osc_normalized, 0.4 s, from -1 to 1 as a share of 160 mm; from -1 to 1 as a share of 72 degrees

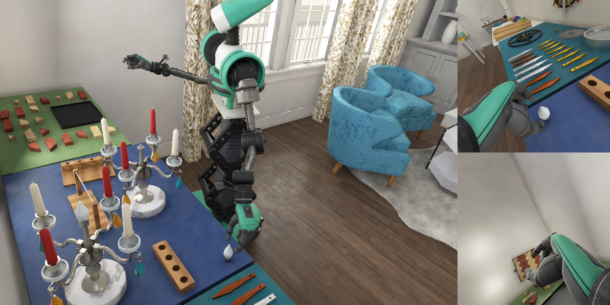R 497 -302 344, 81 57 -12, 53 -64 55, 14, tips 15 26 124, 15 68 126, 6 43 74, -10 40 66, -22 39 59. L 199 782 76, 33 8 -94, 23 -97 0, 28, tips 15 -17 124, 15 -77 125, 6 -44 74, -10 -41 66, -22 -39 59. Base. Camera 492 1474 891, -28 -80 -52, -96 28 9

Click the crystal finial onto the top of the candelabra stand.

[0.000, 0.000, 0.000, 0.000, 0.000, 0.000, 0.70, 0.000, 0.000, 0.000, 0.000, 0.000, 0.000, 0.000, 0.000, 0.000, 0.000, 0.000, 0.000, 0.000, 0.000, 0.000, 0.062, 0.017, -0.169, 0.000, 0.000, 0.000, 0.43, 0.000, 0.000, 0.000, 0.000, 0.000, 0.000, 0.000, 0.000, 0.000, 0.000, 0.000, 0.000, 0.000, 0.000, 0.000, 0.000, 0.000, 0.000]
